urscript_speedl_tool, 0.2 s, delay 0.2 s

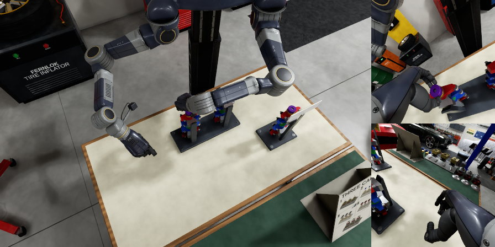R -169 892 398, 26 94 22, 66 -1 -75, 29, tips 16 17 107, 16 77 108, 6 43 74, -10 40 66, -21 39 60. L -4 852 548, 0 100 0, 56 0 -83, 31, tips 16 -23 124, 24 -70 125, 6 -68 126, -10 -43 56, -22 -42 51. Base. Camera 1094, -2 87 50, 100 2 0

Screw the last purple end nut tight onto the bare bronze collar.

speedl(in_tool([0.001, 0.001, 0.000, 0.00, 0.00, 0.00]), a=5) # right
rq_move(179) # right
set_thumb([0.000, 0.000, 0.000]) # right
set_index([0.000, 0.000, 0.000]) # right
set_middle([0.000, 0.000, 0.000]) # right
set_ring([0.000, 0.000, 0.000]) # right
set_little([0.000, 0.000, 0.000]) # right
speedl(in_tool([0.002, 0.006, 0.000, 0.01, 0.00, -1.68]), a=5) # left
rq_move(117) # left
set_thumb([-0.004, -0.013, 0.001]) # left
set_index([0.001, 0.006, 0.000]) # left
set_middle([0.000, 0.009, 0.004]) # left
set_ring([0.001, 0.006, 0.018]) # left
set_little([-0.001, -0.001, 0.007]) # left
set_base([0.000, 0.000, 0.00])
